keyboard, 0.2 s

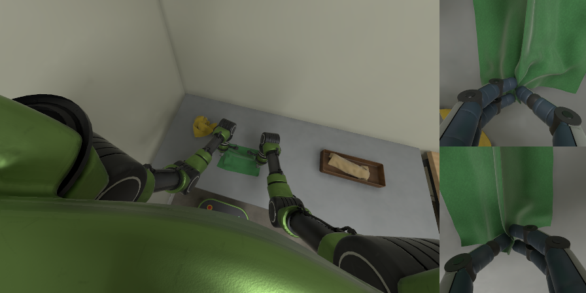R 237 935 328, 6 98 20, 29 -21 94, 0, tips 0 -10 144, 12 3 146, -12 5 146. L 29 934 401, 7 98 20, -34 21 -92, 0, tips 0 13 145, 12 -3 147, -12 -4 147. Base. Head 18 66. Camera 1804, 0 91 41, 100 0 0

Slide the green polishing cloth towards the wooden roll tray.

R> a1 r14 s6 i3 l1 L> a3 r14 s6 i3 q1 l1
